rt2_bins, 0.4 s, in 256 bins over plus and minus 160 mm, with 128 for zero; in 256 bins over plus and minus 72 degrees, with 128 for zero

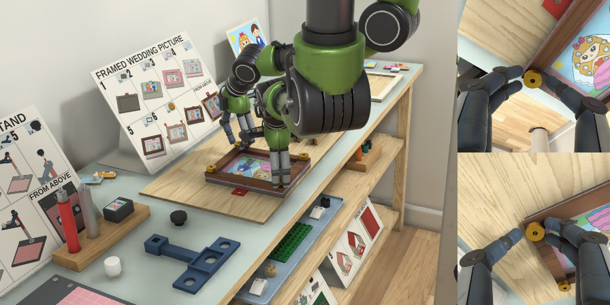R 516 -252 53, 0 0 -100, -94 34 0, 28, tips 0 -23 145, 12 22 147, -12 22 146. L 331 -113 53, -1 0 -100, 50 -86 0, 29, tips 0 23 146, 12 -22 146, -12 -22 147. Base. Camera -178 919 684, 47 -76 -44, -87 -49 -8

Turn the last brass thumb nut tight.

0 128 128 129 128 128 125 216 128 131 128 128 124 128 128 125 128 128 128 128 128 128 125 220 128 123 128 128 133 128 128 132 128 128 128 128
